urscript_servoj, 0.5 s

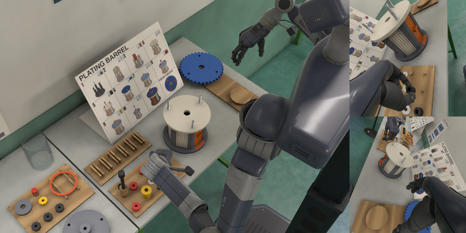R joints 89 44 -72 110 79 -94 -51, 368 -279 230, 1 0 -100, 47 88 1, 92, tips 15 -6 125, 24 100 125, 6 100 125, -10 40 66, -22 39 60. L joints 96 42 -112 96 70 -56 -57, 371 218 50, 0 0 -100, -50 87 0, 4, tips 15 -33 124, 16 -61 125, 6 -44 71, -10 -41 63, -21 -39 57. Torso joints 718. Base. Camera -102 819 1331, 37 -50 -78, -79 -61 2
servoj([1.5599, 0.7685, -1.2596, 1.9244, 1.3790, -1.6441, -0.8833]) # right
rq_move(11) # right
set_thumb([0.015, -0.006, 0.125]) # right
set_index([0.024, 0.100, 0.125]) # right
set_middle([0.006, 0.100, 0.125]) # right
set_ring([-0.010, 0.040, 0.066]) # right
set_little([-0.022, 0.039, 0.060]) # right
servoj([1.6768, 0.7345, -1.9574, 1.6809, 1.2248, -0.9806, -1.0008]) # left
rq_move(245) # left
set_thumb([0.015, -0.033, 0.124]) # left
set_index([0.016, -0.061, 0.125]) # left
set_middle([0.006, -0.044, 0.071]) # left
set_ring([-0.010, -0.041, 0.063]) # left
set_little([-0.021, -0.039, 0.057]) # left
set_torso([0.718])
set_base([0.000, 0.000, 0.0000])

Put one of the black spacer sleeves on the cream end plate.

servoj([1.5573, 0.7694, -1.2586, 1.9243, 1.3792, -1.6436, -0.8812]) # right
rq_move(13) # right
set_little([-0.021, 0.039, 0.059]) # right
servoj([1.5505, 0.8508, -1.7390, 1.9507, 1.2432, -1.1781, -0.6888]) # left
rq_move(255) # left
set_thumb([0.016, -0.041, 0.122]) # left
set_index([0.016, -0.054, 0.123]) # left
set_middle([0.006, -0.044, 0.065]) # left
set_ring([-0.010, -0.041, 0.058]) # left
set_little([-0.021, -0.039, 0.053]) # left
